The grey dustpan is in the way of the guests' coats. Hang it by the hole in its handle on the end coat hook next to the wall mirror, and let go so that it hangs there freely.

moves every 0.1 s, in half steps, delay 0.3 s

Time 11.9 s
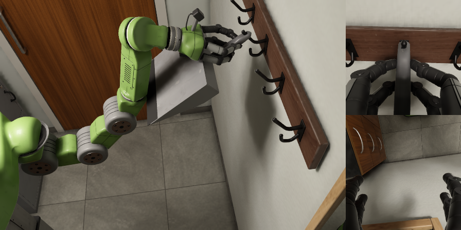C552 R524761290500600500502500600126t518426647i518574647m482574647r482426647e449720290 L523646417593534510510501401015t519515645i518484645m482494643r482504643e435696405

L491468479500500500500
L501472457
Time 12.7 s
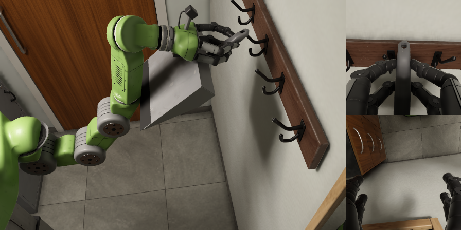C552 R524760290500600500502500600126t518426647i518574647m482574647r482426647e449720291 L520637405594533510511501401015t519515645i518484645m482494643r482504643e434688396

L505498389498500506500
L504500391
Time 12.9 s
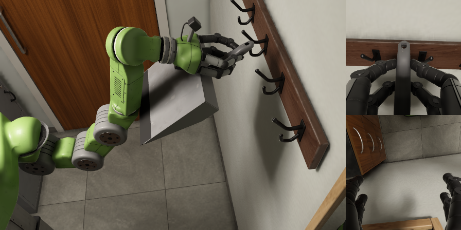C552 R524760290500600500502500600126t518426647i518574647m482574647r482426647e449720290 L521636393593534511511501401015t519515645i518484645m482494643r482504643e433686387

L504500391499500504500
L502504399498500506500
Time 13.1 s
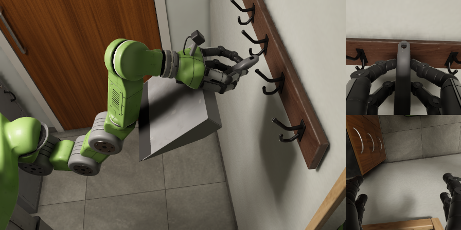C552 R524760289500600500502500600126t518426647i518574647m482574647r482426647e449720290 L522636381593536511511500401015t519515645i518484645m482494643r482504643e432684379

L499510417t499470483i501543471
L496514439499500504500i501543471
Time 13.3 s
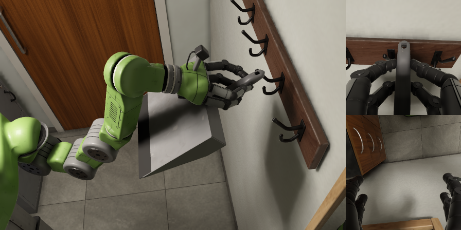C552 R524760290500600500502500600126t518426647i518574647m482574647r482426647e449721290 L523636370592537511511500401015t519515645i518484645m482494643r482504643e431682372

L496512460i501543471
L496508476i501543471
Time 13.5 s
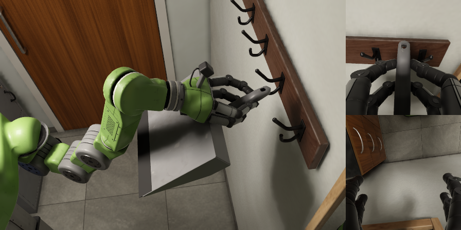C552 R524760289500600500502500600126t518426647i518574647m482574647r482426647e449720291 L524637358592538511512500401015t519515645i518484645m482494643r482504643e428679366

L495504486499502502500i502543471
Li502543471
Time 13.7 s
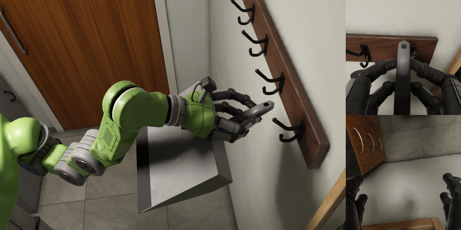C552 R524761289500600501502499600126t518426647i518574647m482574647r482426647e449720290 L524638351591539511512500401015t519515645i518484645m482494643r482504643e427678362

L494500500i502543471
Li502543471
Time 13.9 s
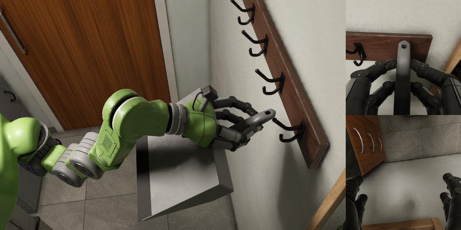C552 R524761289500600500502500600126t518426647i518574647m482574647r482426647e449720291 L524639348591539511512500401015t519515645i518484645m482494643r482504643e427678360

Li502543471
Li502543471
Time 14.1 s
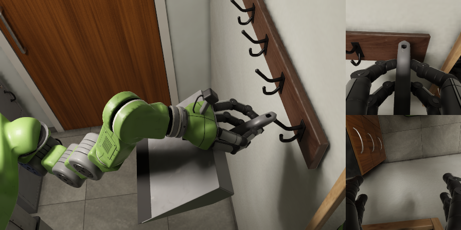C552 R524760290500600500502500600126t518426647i518574647m482574647r482426647e449720291 L524640347591539511511500401015t519515645i518484645m482494643r482504643e427678359

Li502543471
L495498505i502543471
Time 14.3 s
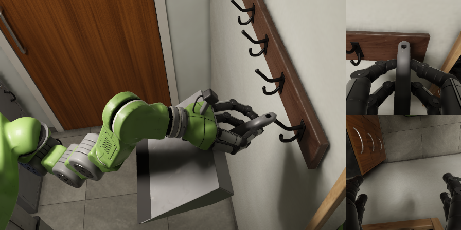C552 R524760289500600500502500600126t518426647i518574647m482574647r482426647e449720291 L524640347591539510511500401015t519515645i518484645m482494643r482504643e427679359

L496500507i502543471
Li502543471
L494500507i502543471
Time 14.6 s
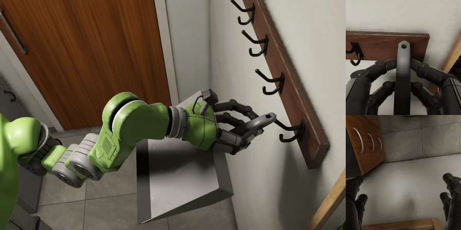C552 R524761289500600500502500600126t518426647i518574647m482574647r482426647e449721290 L524640346591539510511500401015t519515645i518484645m482494643r482504643e427679359

Li502543471
Li502543471
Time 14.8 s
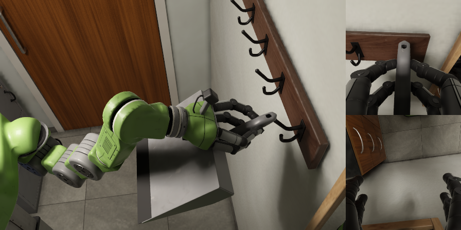C552 R524760289500600500502500600126t518426647i518574647m482574647r482426647e449721291 L524640347591539510511500401015t519515645i518484645m482494643r482504643e427679359

Li502543471
L495500503501498504500i502543471
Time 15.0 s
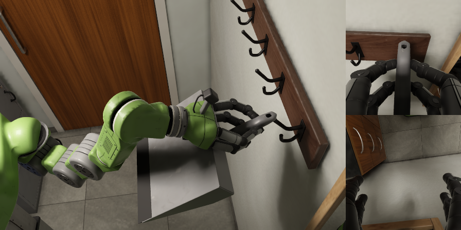C552 R524760289500600500502500600126t518426647i518574647m482574647r482426647e449720291 L524640347591539510511500401015t519515645i518484645m482494643r482504643e427679360

L497502505i502543471
L498504506i502543471
L501508504501500502500i502543471
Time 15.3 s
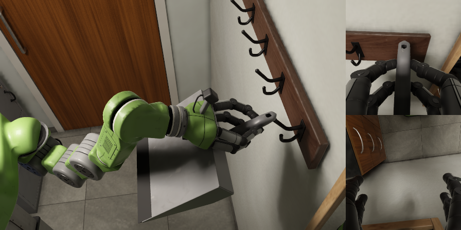C552 R524760289500600500502500600126t518426647i518574647m482574647r482426647e449720290 L524640347591539511511500401015t519515645i518484645m482494643r482504643e427679360

L503508505i502543471
L503508505i502543471
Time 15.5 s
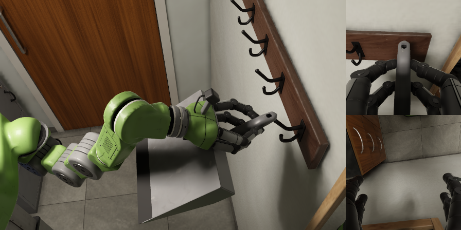C552 R524760289500600500502500600126t518426647i518574647m482574647r482426647e449720290 L524640347591540511512501401015t519515645i518484645m482494643r482504643e427678360

L501508504i502543471
L501508504i502543471
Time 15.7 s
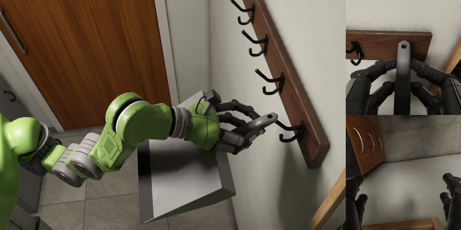C552 R524760289500600500502500600126t518426647i518574647m482574647r482426647e449721291 L525641347591540512512502401015t519515645i518484645m482494643r482504643e427678360

L501508504i502543471
L501508504i502543471
